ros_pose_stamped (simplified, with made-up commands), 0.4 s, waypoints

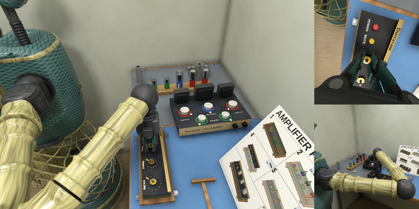R 521 -372 65, 0 0 -100, 100 -6 0, 18. Base. Camera 526 -875 685, 5 76 -64, 99 -11 -5
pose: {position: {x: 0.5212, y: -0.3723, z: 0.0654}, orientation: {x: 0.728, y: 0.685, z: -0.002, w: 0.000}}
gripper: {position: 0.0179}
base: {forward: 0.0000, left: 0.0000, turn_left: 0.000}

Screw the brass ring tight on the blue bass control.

pose: {position: {x: 0.5208, y: -0.3721, z: 0.0650}, orientation: {x: 0.729, y: 0.685, z: -0.002, w: 0.000}}
gripper: {position: 0.0329}
